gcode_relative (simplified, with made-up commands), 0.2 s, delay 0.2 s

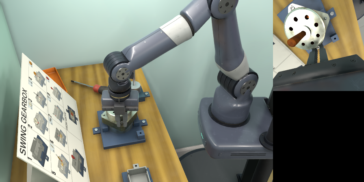R 477 184 83, 0 -1 -100, -100 2 0, 10. Base. Camera 417 885 791, 1 -77 -63, -100 0 -1

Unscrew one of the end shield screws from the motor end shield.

G91 G1 X-1.0 Y-1.4 Z0.1 A0.0 B0.5 C18.6 S6.6
